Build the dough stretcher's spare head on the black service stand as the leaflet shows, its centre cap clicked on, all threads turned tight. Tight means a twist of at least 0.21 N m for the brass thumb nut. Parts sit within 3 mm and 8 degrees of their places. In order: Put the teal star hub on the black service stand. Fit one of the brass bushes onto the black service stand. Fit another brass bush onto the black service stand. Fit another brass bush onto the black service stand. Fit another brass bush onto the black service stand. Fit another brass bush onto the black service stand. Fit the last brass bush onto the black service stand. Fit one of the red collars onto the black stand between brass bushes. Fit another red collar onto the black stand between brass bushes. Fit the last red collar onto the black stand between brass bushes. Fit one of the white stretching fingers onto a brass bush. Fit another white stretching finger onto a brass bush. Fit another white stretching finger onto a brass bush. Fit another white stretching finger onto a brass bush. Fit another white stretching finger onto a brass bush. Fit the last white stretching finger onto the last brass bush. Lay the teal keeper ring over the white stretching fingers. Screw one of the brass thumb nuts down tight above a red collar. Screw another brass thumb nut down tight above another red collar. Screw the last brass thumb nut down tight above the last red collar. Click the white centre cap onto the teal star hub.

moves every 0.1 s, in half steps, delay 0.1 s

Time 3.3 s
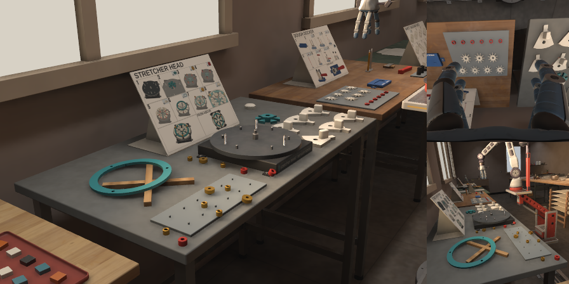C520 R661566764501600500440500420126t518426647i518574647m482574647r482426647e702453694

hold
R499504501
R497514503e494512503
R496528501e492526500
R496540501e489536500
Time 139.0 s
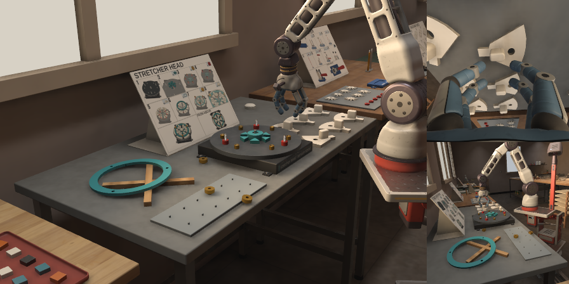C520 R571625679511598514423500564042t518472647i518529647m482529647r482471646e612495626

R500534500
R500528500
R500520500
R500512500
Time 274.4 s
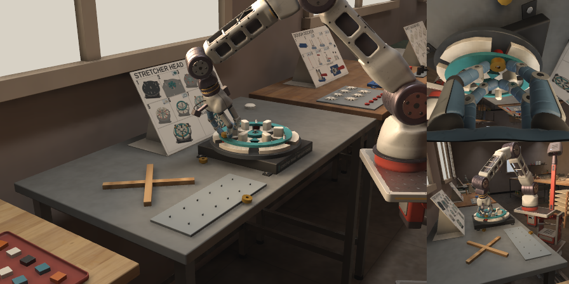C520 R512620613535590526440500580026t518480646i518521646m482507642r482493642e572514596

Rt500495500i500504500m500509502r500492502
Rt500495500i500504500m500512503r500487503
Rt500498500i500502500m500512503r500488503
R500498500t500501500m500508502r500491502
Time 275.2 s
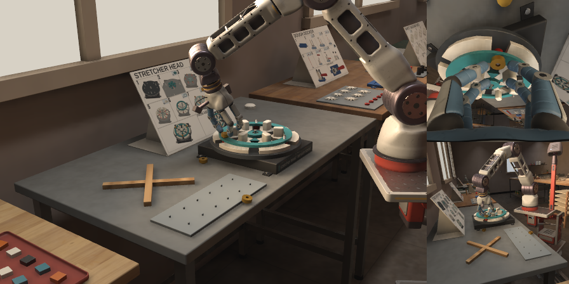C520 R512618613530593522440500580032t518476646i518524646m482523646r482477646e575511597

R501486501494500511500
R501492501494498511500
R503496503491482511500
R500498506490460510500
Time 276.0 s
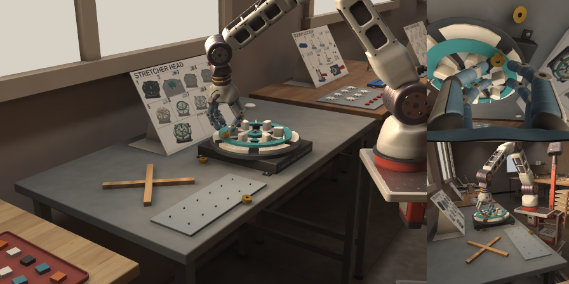C520 R510616615507597523404500527032t518476646i518524646m482524647r482476647e586503597

R490498501501404501500
R490500498501404501500
R490500496500404500500
R490500496500406500500
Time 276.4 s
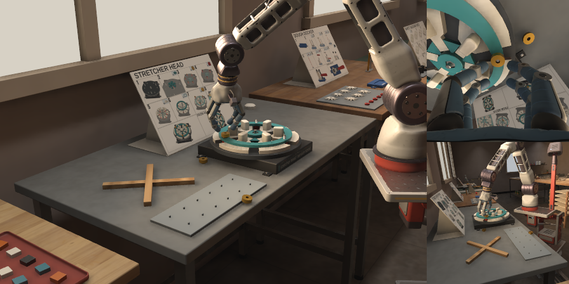C520 R507616614490597522410500456032t518476646i518524646m482524647r482476647e592500597

R492498494500408500500
R494500494500410500500
R497500494501428501500
R497500497501452501500
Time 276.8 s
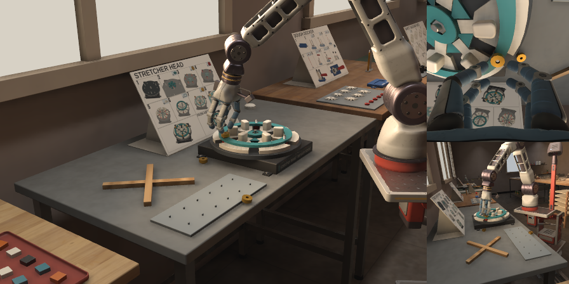C520 R506616613479597512454500411032t518476646i518524646m482524647r482476647e595498599

R497506497500476500500
R499512499
R500516500
R500518500500500500500
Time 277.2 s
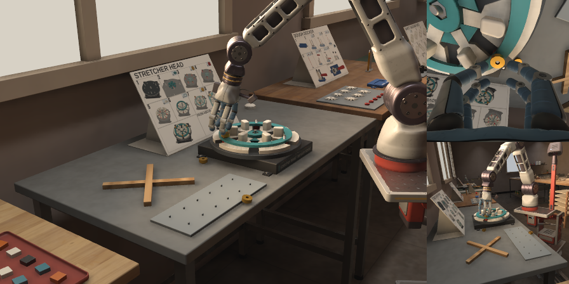C520 R505618612478597509464500407032t518476646i518524646m482524647r482476647e594498600

R500516500
R500510500
R500504500
R500502500
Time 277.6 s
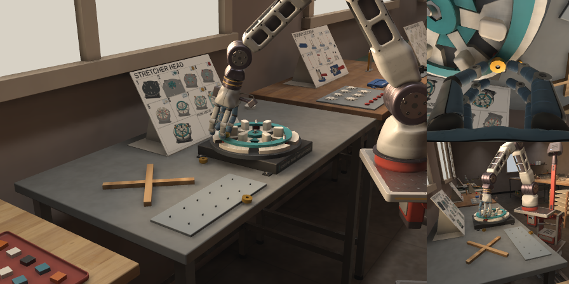C520 R505620612478597509464500407032t518476646i518524646m482524647r482476647e593499600

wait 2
Ri500499500m500499500r500502500
R500500497t500504500i500496500m500496500r500504500
Ri500496500m500495500r500505500
R500500500500498500500t500504500i500496500m500495500r500505500
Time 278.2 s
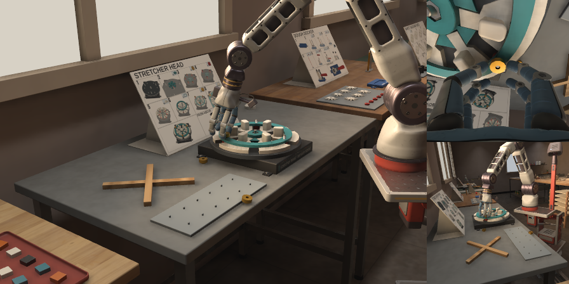C520 R505620612478597509464500407028t518478646i518522646m482522647r482479647e593499600

Rt500499500i500496500m500495500r500504500
Rt500501500i500499500m500499500r500501500
Rt500510496i500485494m500486494r500514494
Rt500520492i500472487m500474487r500527487
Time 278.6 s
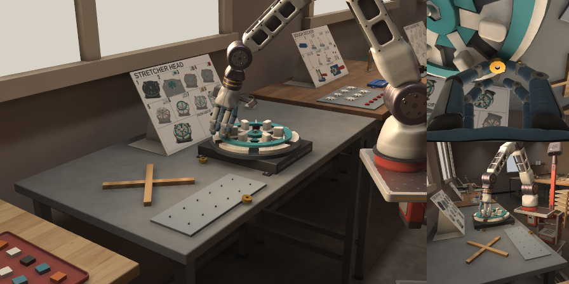C520 R505620612478597509465500406025t518479646i518520647m482517646r482483646e593499600

Rt500524489i500466482m500470483r500530483
R500498500500502500500t500524489i500466482m500479488r500521487
R500498500500512500500t500524488i500465481m500479487r500521487
R501498501500520500500m500479487r500522487
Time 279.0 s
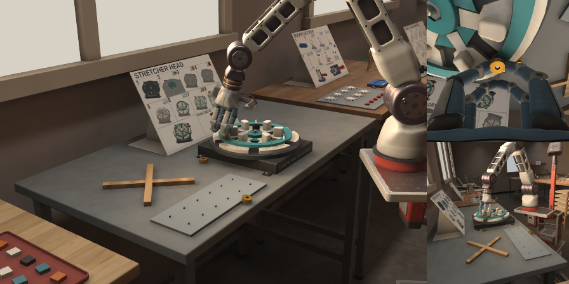C520 R505620612478597509463500407021t518482646i518518646m482505641r482495641e593499600

R501498501500524500500
R501498501500524500500
R501498501500514500500
hold
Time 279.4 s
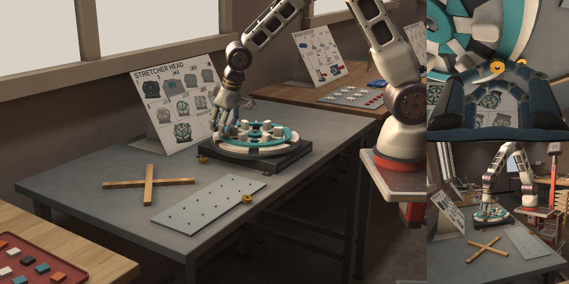C520 R506620613479597513448500415021t518481646i518518646m482505641r482495641e593499599

hold
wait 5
R501496501499512499500
R501496501499524499500
R501498501500526500500
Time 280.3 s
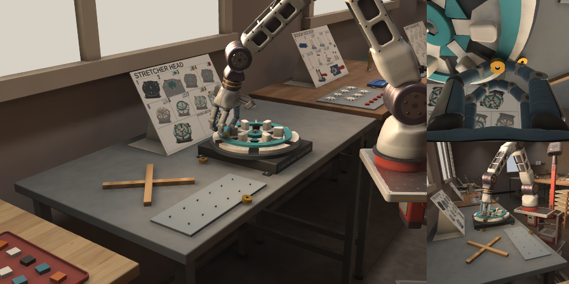C520 R506620613481597514443500418021t518482645i518518646m482505641r482495641e592500599

R503498500500526500500
R503498500500526500500
R504498501500526500500
R504496501499526499500
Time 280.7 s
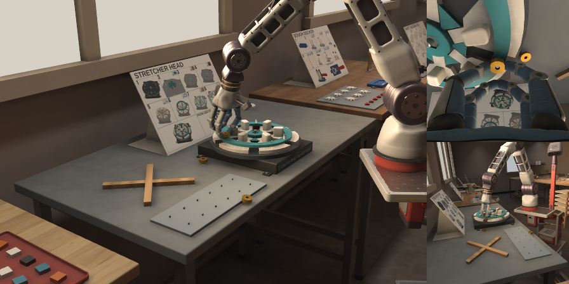C520 R506620614483597518428500431021t518482645i518518646m482505641r482495641e591500598

R503498500499526499500
R503498500500526500500
R504496501500526500500
R504498501500526500500
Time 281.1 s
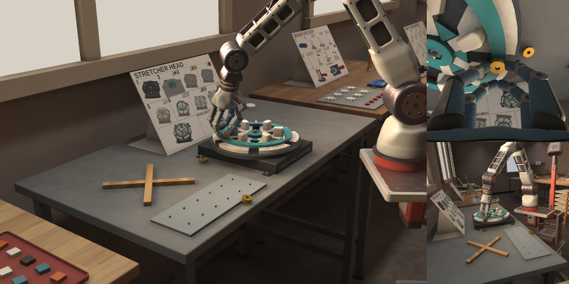C520 R507620614487597521415500447021t518482645i518518646m482505641r482495641e590501598

R503498500499526499500
R503498500499526499500
R503498500500524500500
R503498500500516500500
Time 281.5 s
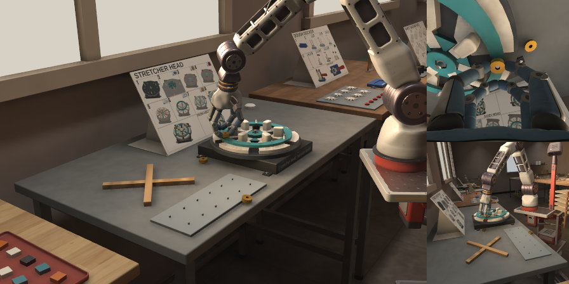C520 R508620615492597523407500465021t518482645i518518646m482505641r482495641e588502597

hold
hold
R503498500500510500500
R504498499500522500500
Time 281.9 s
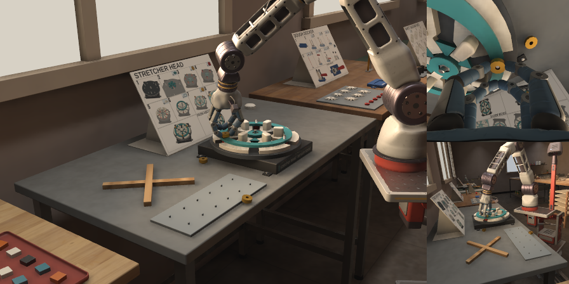C520 R508620615493597523405500470021t518482645i518518646m482505641r482495641e588502597

R504498499499526499500
R504498499499526499500
R504498499500526500500
R504498499500526500500
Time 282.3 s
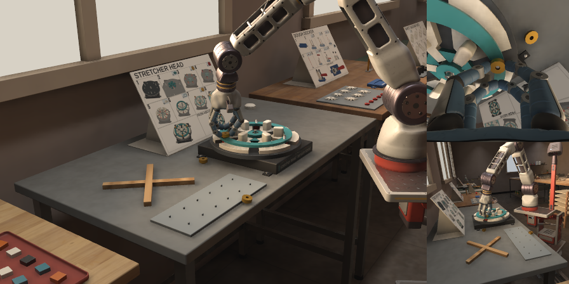C520 R508620615498597524401500489021t518482645i518518646m482505641r482495641e587503597

R504498499500526500500
R504498499499526499500
R504498499497526500500
R504498499499526501500
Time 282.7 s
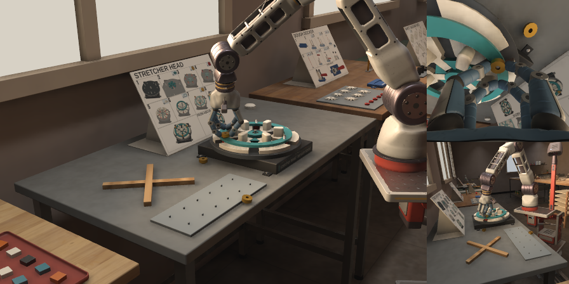C520 R509621615502597524400500508021t518482645i518518646m482505641r482495641e585504597

R504498499500528500500
R504496499499528499500
R504498499499526499500
R504498499500524500500
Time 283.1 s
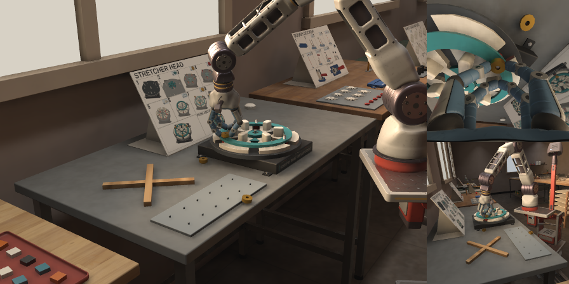C520 R510620615506597523403500526021t518482645i518518646m482505641r482495641e584505597

R503498497500516500500
hold
hold
R503498497499512499500
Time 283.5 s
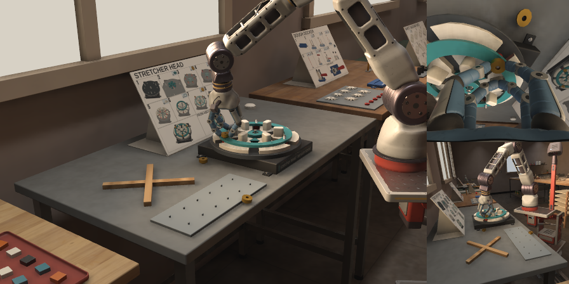C520 R510621615509597523407500537021t518482645i518518646m482505641r482495641e583505598

R504498499499524499500
R504498499500528500500
R504498496500530500500
R504498496499530499500
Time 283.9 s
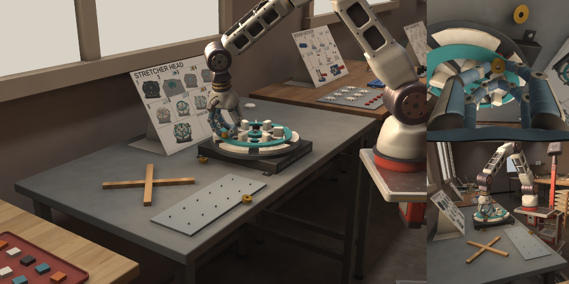C520 R511621614513597521415500552021t518482645i518519646m482505641r482495641e582506598

R504498496499530499500
R504498496500530500500
R504498496499530501500
R504498496497530500500
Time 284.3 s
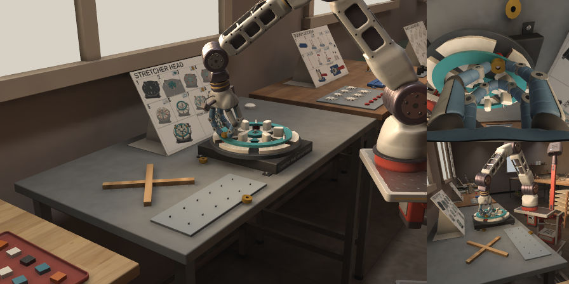C520 R512621614517597518428500570021t518482645i518519646m482505641r482495641e581507599

R503498497499528499500
R503498497500518500500
hold
Ri499465481
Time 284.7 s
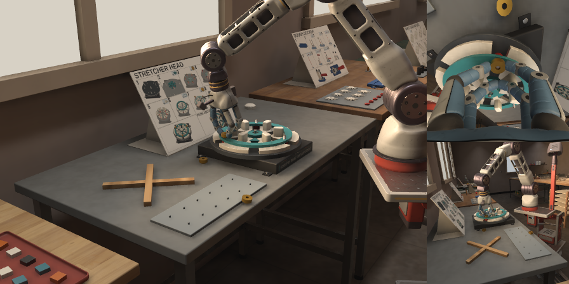C520 R512621613519597515440499580021t518482645i518519646m482505641r482495641e580508599

Ri499465481
R501496499500500497500i498465481
R500496497506500489500i498465481
R499496496513500482500i498465481
R497496494516500479500i498465481
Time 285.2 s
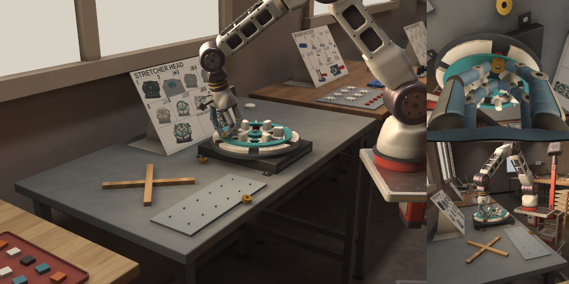C520 R512620613522596517440500580021t518482645i518519646m482505641r482495641e578509599

R497494494513500479500i498465481
R499496496509502486500i498464481
Ri498464481
Ri498465481
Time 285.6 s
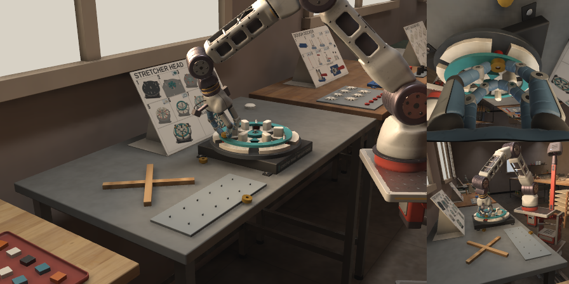C520 R512620613535590527440500580021t518482645i518519646m482505641r482495641e572514596

Ri498465481
R500500500500500500500i498465481
Ri498464481
Ri498464481
Ri498464481
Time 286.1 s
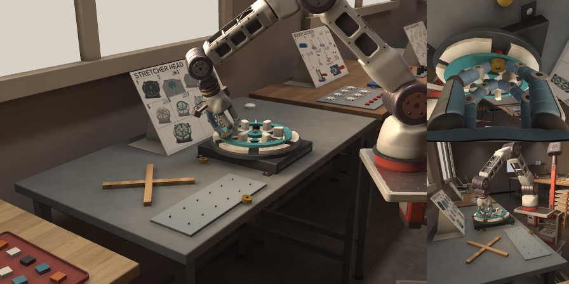C520 R512620613535590527439500579021t518482645i518518646m482505641r482495641e572515596

R500500500500500500500i498464481
Ri497464481
Rr500521487
Rm500480487r500520487
Rt501523490i500466482m500481488r500519488
Rt501511496i500482493m500492495r500508495
Rt500500499i500499500m500503500r500497500
Rt500499500i500501500m500504500r500496500
hold
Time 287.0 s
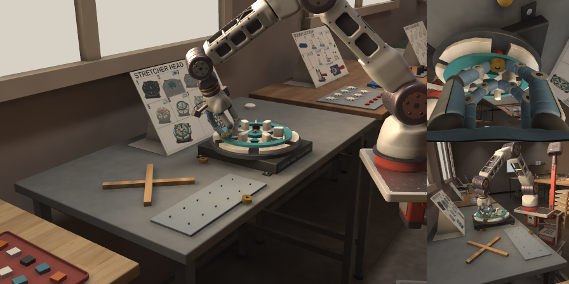C520 R511620613535590527439499579023t518481646i518519646m482506641r482494641e572514596

hold
Rt500499500i500501500m500502501r500498501
Rt500497500i500503500m500503501r500497501
Rt500497499m500502500r500498500
Rt500498500m500503501r500498501
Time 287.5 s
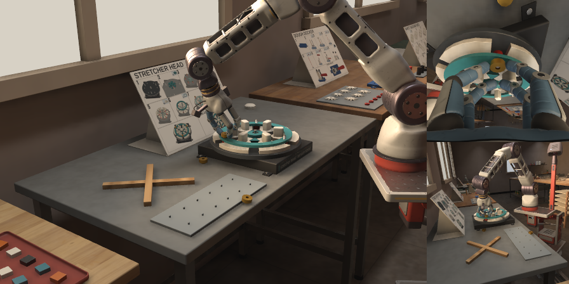C520 R512620613535590527439500579029t518477646i518522646m482511642r482489642e572515596

Rm500509503r500491503
R501496499497500503500m500510504r500489504
R504488499493500507500t501500501m500509503r500490503
R503482500491500511500m500505502
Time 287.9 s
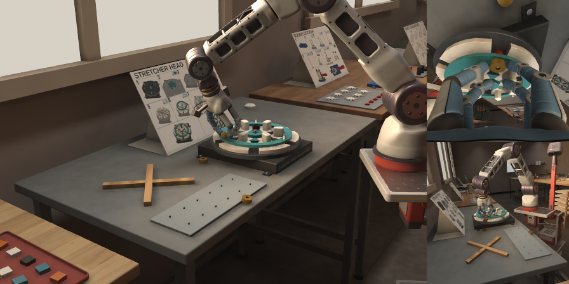C520 R512619613533591526439500579032t518476646i518524646m482520645r482481645e574513596

R501482501491500511500m500503501
R501484501493500510500
R503488503493500510500r500499500
R503494500491512511500
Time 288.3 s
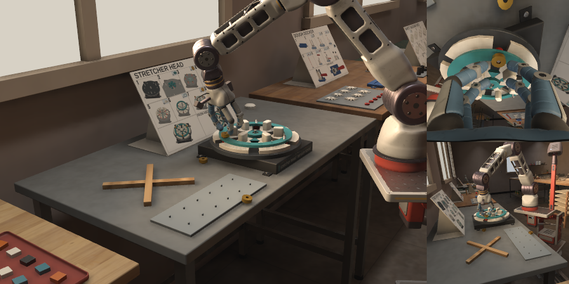C520 R512616613526594520439500579032t519476647i518524646m482523646r482477646e579508598

R504500499493532513500
R504500496494552508500
R504500493497568503500
R501502493499576501500
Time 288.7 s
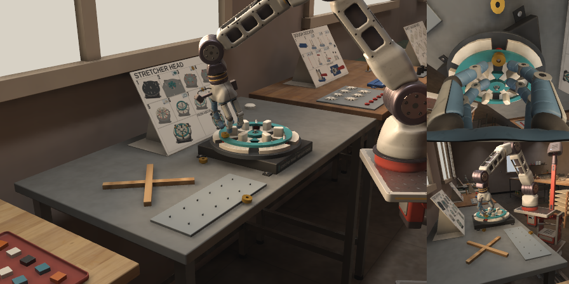C520 R513615612523597508465500594032t519476647i518524646m482523646r482476646e581507601

R500500492500576500500
R500498492500566500500
R499500496500550500500
R499504499500530500500
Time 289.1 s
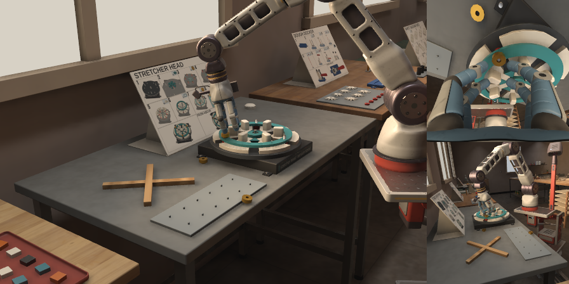C520 R513615610524597496517500599032t519476647i518524646m482523646r482476646e581507603

R499512499499512499500
R501514499
R500518500
R500516500
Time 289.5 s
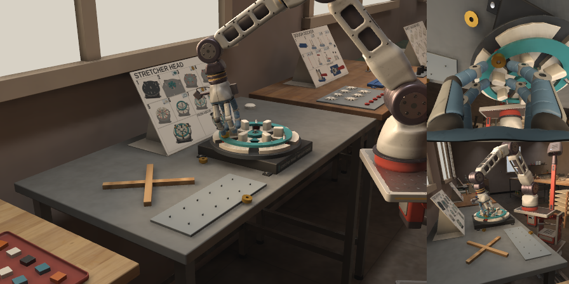C520 R513618610524597494526500597032t519476647i518524646m482523646r482476646e579509604

R500512500
R500506500
R500504500
hold
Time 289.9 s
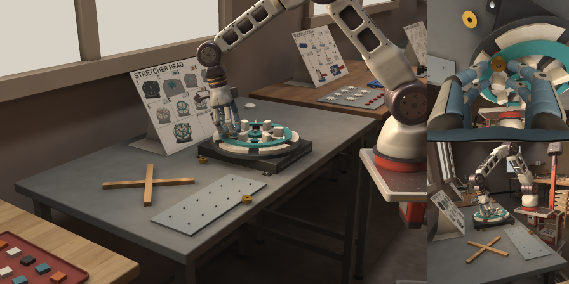C520 R513620610524597494526500597032t519476647i518524646m482523646r482476646e578509604

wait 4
R500502500
hold
hold
hold
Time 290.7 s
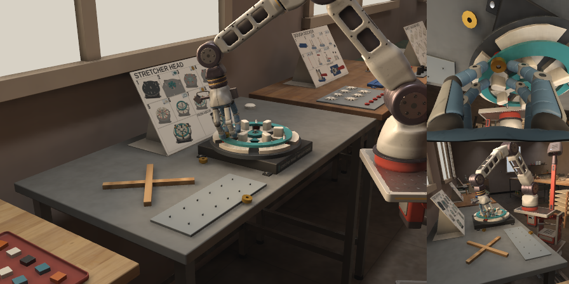C520 R513620610524597494526500597032t519476647i518524646m482523646r482476646e578509604

R500500503501500501500t500502500i500499500m500498500r500501500
Rt500503499i500496499m500496499r500504499
R499498501t500512496i500484495m500484495r500516495
Rt500502500i500499500m500499500r500501500
Rt500498501i500503501m500499502r500500502
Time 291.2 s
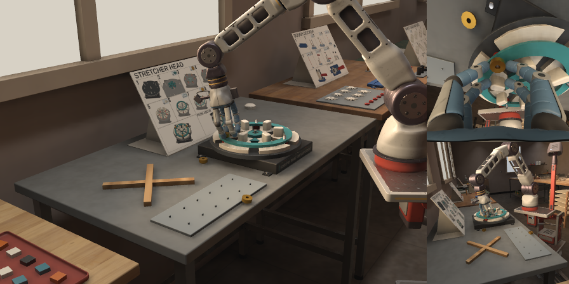C520 R513620610523597494526500597023t519481645i518520645m482514644r482485644e579509604

R500500500t500502500i500496499m500500501r500500501
Rt500514495i500480493m500482493r500518493
Rt500524489i500467484m500469483r500531484
Rt500525488i500465482m500471483r500529484
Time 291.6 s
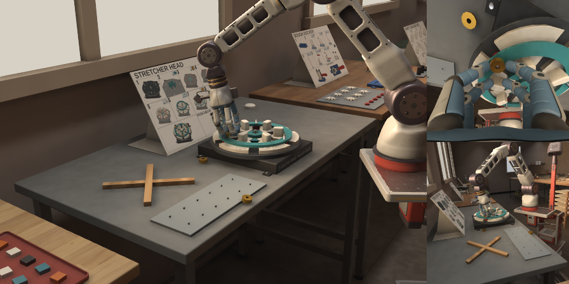C520 R513620610523597494526500597022t519481646i518519645m482507642r482493642e579509604

R500500500500502500500t500526488i500464481m500478487
R499500499500512500500m500477487
R499498499500520500500
R499498499499524501500
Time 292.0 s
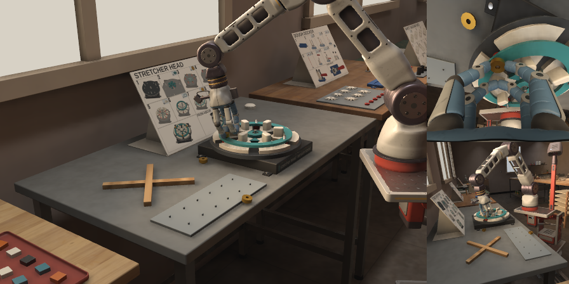C520 R513620610523597493531500595021t518482646i518518645m482505641r482495641e579509604

R499500499499524501500
R499500499500516500500
hold
hold
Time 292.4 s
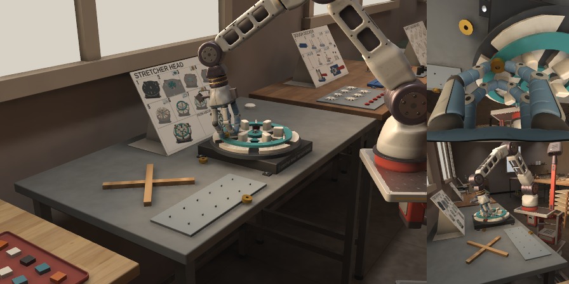C520 R512620609522597490543500590021t518482646i518518645m482504642r482494641e579509605

Rt501520491i500472487m500482490r500518490
Rt500507498i500490497m500494497r500506497
Rt500499500i500500501m500500501r500500501
Ri500501500m500501500r500499500
hold
Rt500500499i500500499m500500499r500500499
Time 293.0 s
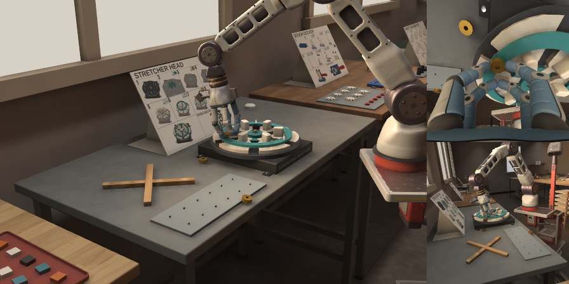C520 R512620609521597490544500590026t517479646i518521646m482507642r482492642e579509605

Rt500498500i500502500m500502500r500498500
Rt500496500i500503500m500503500r500497500
hold
Rt501499500m500507502r500493502
R500496500m500512503r500490503
R500482500
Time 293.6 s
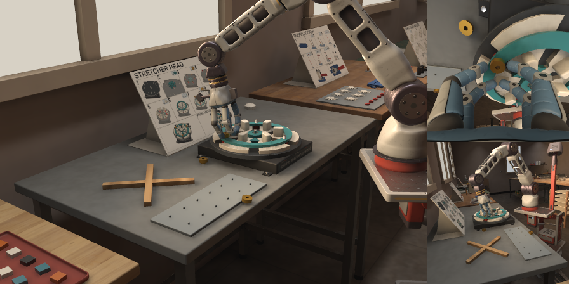C520 R512620609522597490544500590032t518476646i518524646m482512643r482487643e579509605

R496468499500498500500i500500501m500507502r500494502
R480468494497488494500m500505501r500495501
R463478488494474486500t500498500i500502500m500505501r500494501
R459494487493466482500i500502500m500505501r500495501
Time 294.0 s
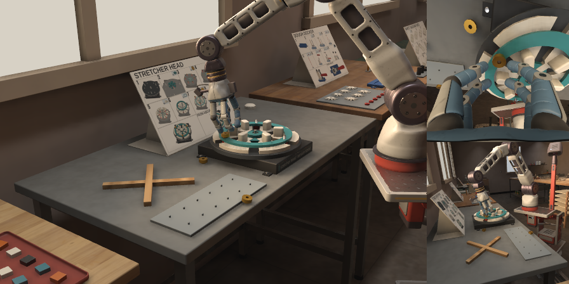C520 R510614609525596490538500593032t518476646i518524647m482522646r482478646e576511604

R462506487493460479500
R466514488495458477500
R468518490497458477500
R470518490500458477500
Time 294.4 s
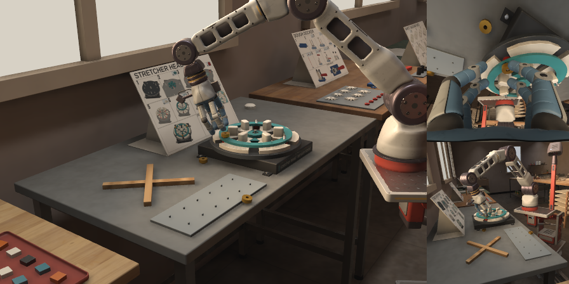C520 R502615606543590496509500600036t518474646i518526646m482526647r482475646e562525601

R472520488502456476500
R473522487502456476500
R475526488504458476500
R477532491509458477500
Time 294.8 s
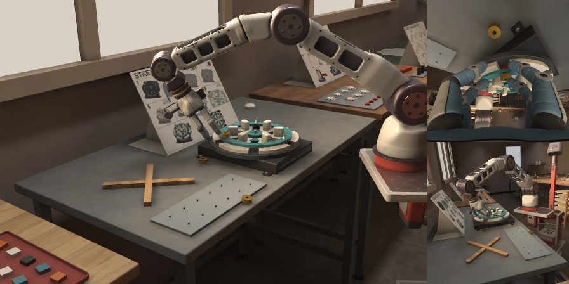C520 R496620604557581514476500597036t518474646i518526646m482526647r482475646e551542595

R480536491509460480500
R489534494506472486500
R497528497504486493500
R500516500503494497500
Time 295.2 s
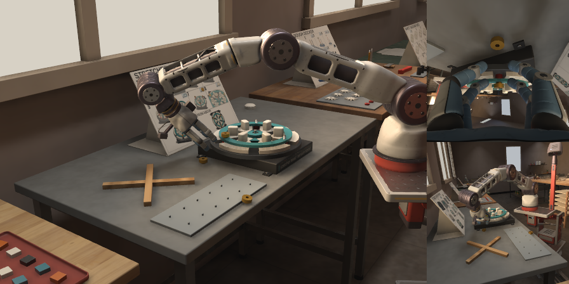C520 R493626603561573531454500589036t518474646i518526646m482526647r482475646e546553589

hold
hold
hold
R499514499
